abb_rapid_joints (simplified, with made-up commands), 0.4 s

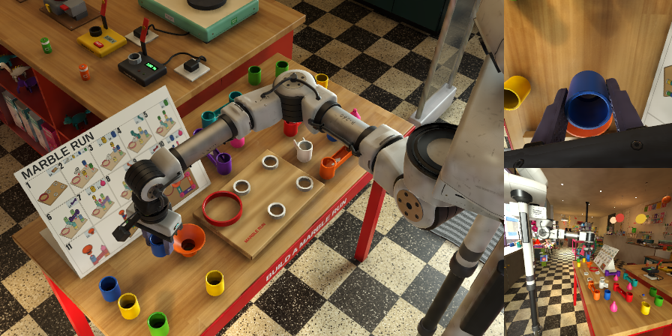R joints 30 87 -97 96 -94 83 -23, 746 167 118, 1 0 -100, 100 0 1, 41. Torso joints 668. Base. Camera 239 679 1145, 31 -59 -74, -89 -46 0
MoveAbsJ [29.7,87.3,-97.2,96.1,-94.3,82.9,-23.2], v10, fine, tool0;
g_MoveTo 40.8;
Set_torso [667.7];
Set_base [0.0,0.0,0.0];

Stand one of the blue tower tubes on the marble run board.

MoveAbsJ [46.7,89.1,-98.4,105.9,-93.7,82.2,-30.6], v300, fine, tool0;
g_MoveTo 31.0;
Set_base [-0.2,-0.2,0.0];
